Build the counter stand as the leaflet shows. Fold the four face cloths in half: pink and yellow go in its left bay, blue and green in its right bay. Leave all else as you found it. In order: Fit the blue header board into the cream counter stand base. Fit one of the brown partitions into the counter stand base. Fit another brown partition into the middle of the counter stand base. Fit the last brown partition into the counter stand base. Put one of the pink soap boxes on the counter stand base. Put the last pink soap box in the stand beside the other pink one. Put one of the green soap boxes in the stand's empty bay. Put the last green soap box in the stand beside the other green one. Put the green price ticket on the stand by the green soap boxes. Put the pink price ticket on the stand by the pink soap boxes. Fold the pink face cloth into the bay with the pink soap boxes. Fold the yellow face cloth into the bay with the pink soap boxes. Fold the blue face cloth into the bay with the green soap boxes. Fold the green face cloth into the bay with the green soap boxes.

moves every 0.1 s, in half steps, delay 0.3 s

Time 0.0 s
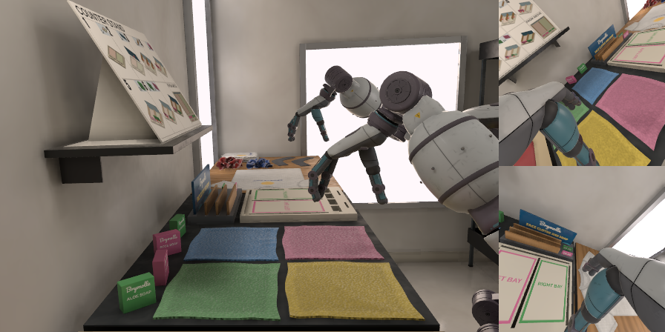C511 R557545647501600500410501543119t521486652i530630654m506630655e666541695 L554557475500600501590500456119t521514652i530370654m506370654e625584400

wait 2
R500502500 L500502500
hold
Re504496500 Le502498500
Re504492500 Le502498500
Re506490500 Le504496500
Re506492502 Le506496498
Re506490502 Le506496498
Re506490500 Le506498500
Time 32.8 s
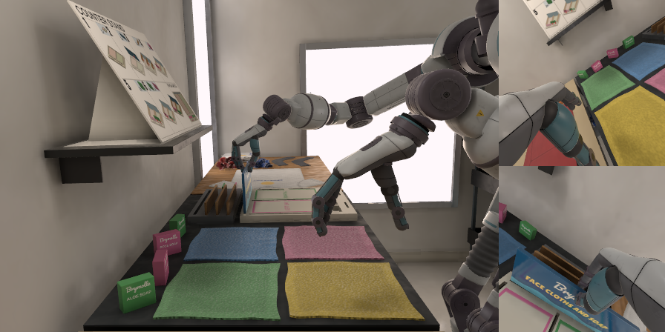C511 R494568622496600502400496505003t522543653i528566655m506567654e617523687 L547557427500600500600500493119t521514652i530370654m506370654e674552412

R500500500
R500502500
R500504500
R502504500
R502504498502500500500
R501504496504500499500
R499504494
R499504494504500501500
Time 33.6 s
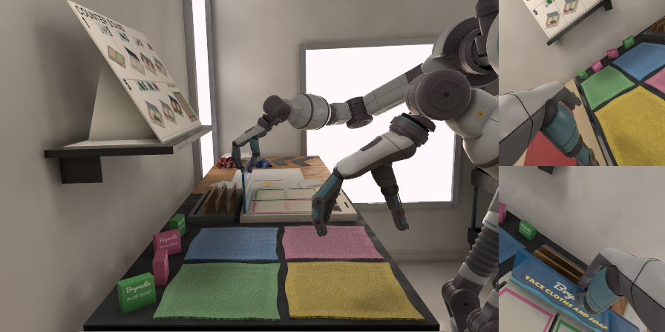C511 R495569622496600502400496505003t522543653i528566655m506567654e617524687 L547557427500600500600500493119t521514652i530370654m506370654e674552412

R501502496504500501500
hold
hold
R500500500
hold
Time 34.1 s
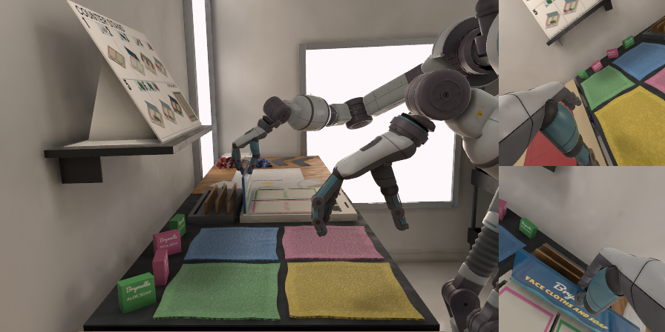C511 R495570621496600505400496505003t522543653i528566655m506567654e616524686 L547557427500600500600500493119t521514652i530370654m506370654e674552413

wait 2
R500500500
R500502500
R500504500
R500506500
R500506500t505528489m500494497
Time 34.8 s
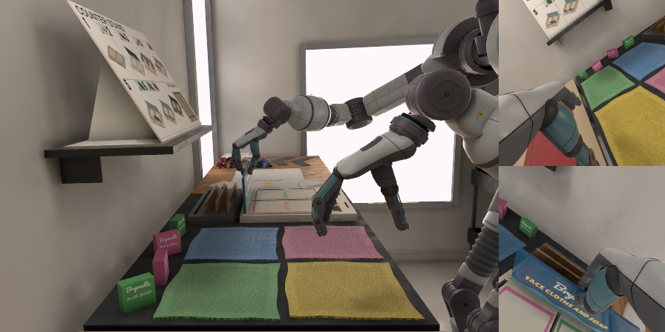C511 R494570621496600505400496505003t522543653i528566655m506567654e616524686 L547557427500600500600500493119t521514652i530370654m506370654e674552412

R502506500
R502506500
R502506500
R500508500
hold
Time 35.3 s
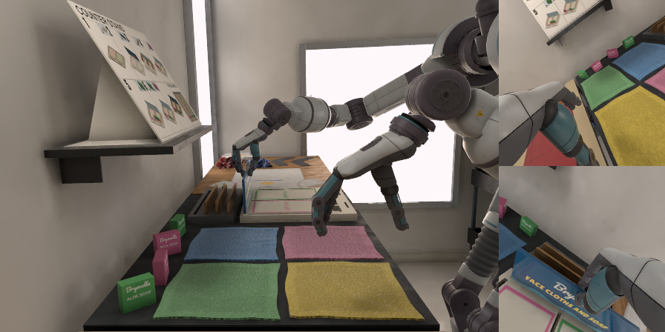C511 R495572621496600505400496505003t521543653i528566655m505567654e616525686 L547557427500600500600500493119t521514652i530370654m506370654e674552413

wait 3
R500506500
R500504500
R500500498
R500498500
R500496500
R500494500
hold
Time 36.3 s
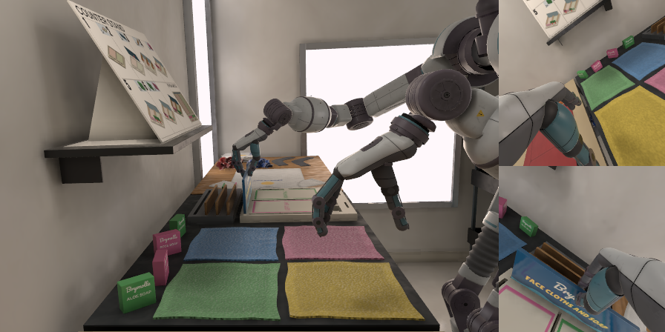C511 R495572621496600505400496505003t521543653i528566655m505567654e616525686 L547557427500600500600500493119t521514652i530370654m506370654e674552413

hold
R502498500
hold
hold
R500498500
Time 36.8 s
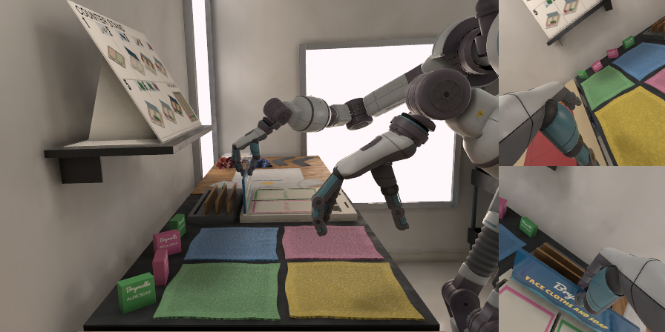C511 R495571621496600505400496505003t521543653i528566655m505567654e616525686 L547557427500600500600500493119t521514652i530370654m506370654e674552412

R500500500
hold
R500504500
R500508500
R500510500
R502510500
R502514500t504527489i500478490
R500516500
Ri498480491
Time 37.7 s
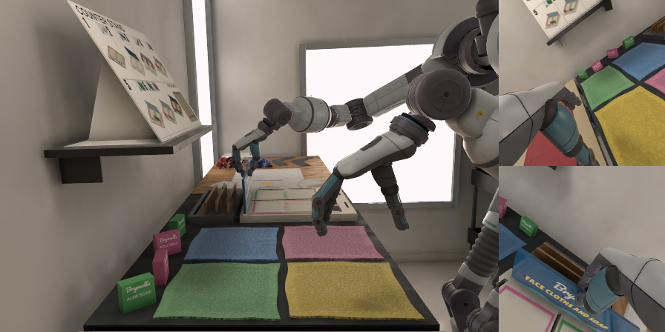C511 R495572621496600505400496505003t521543653i528566655m505567654e616525685 L547557427500600500600500493119t521514652i530370654m506370654e674552413

Ri493484493
hold
Ri494481492
Rt505526490i496479491
R500514500t504520493i498484493m501495497
